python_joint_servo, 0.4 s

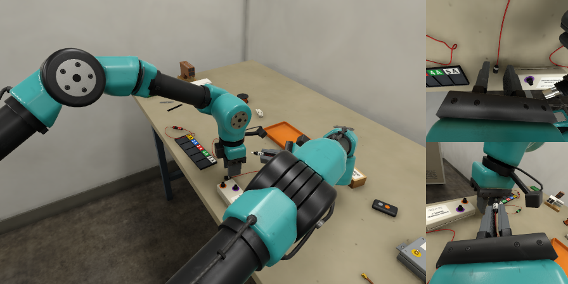R joints 10 73 39 61 104 35, 752 -172 95, -24 97 -1, 84 21 50, 9. L joints -17 68 61 158 -59 -12, 715 -84 43, 1 0 -100, -67 -74 0, 29. Camera 165 -393 600, 67 45 -59, 54 -84 -4
right.servo_j([0.178, 1.268, 0.677, 1.070, 1.814, 0.619])
right.gripper.move(0.009)
left.servo_j([-0.301, 1.179, 1.066, 2.750, -1.031, -0.210])
left.gripper.move(0.029)

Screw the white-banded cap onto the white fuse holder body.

right.gripper.move(0.000)
left.servo_j([-0.297, 1.188, 1.071, 2.746, -1.017, -0.206])
left.gripper.move(0.023)
